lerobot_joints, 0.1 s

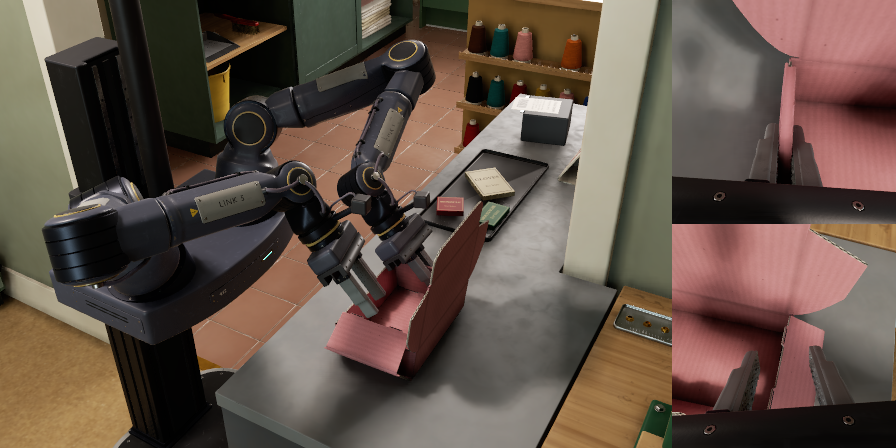R joints 34 53 76 114 -101 69 60, 522 -103 138, 60 8 -79, 29 -95 13, 43. L joints 28 62 57 118 -126 69 97, 531 104 37, 68 2 -74, 3 -100 0, 9. Torso joints 517. Base. Camera 1002 -901 888, -47 69 -55, 84 54 -4
{"right_j1.pos": 33.7, "right_j2.pos": 52.5, "right_j3.pos": 75.8, "right_j4.pos": 114.2, "right_j5.pos": -101.1, "right_j6.pos": 68.7, "right_j7.pos": 59.6, "right_grip.pos": 39, "left_j1.pos": 27.8, "left_j2.pos": 61.9, "left_j3.pos": 57.2, "left_j4.pos": 117.8, "left_j5.pos": -126.0, "left_j6.pos": 68.9, "left_j7.pos": 97.3, "left_grip.pos": 8, "t1.pos": 516.9, "forward.pos": 0.0, "left.pos": 0.0, "turn_left.pos": 0.0}

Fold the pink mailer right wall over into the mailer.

{"right_j1.pos": 30.1, "right_j2.pos": 49.2, "right_j3.pos": 81.3, "right_j4.pos": 103.4, "right_j5.pos": -84.4, "right_j6.pos": 74.6, "right_j7.pos": 25.3, "right_grip.pos": 54, "left_j1.pos": 27.9, "left_j2.pos": 63.0, "left_j3.pos": 56.2, "left_j4.pos": 117.4, "left_j5.pos": -126.9, "left_j6.pos": 68.5, "left_j7.pos": 97.7, "left_grip.pos": 4, "t1.pos": 515.8, "forward.pos": -0.1, "left.pos": 0.0, "turn_left.pos": 0.0}
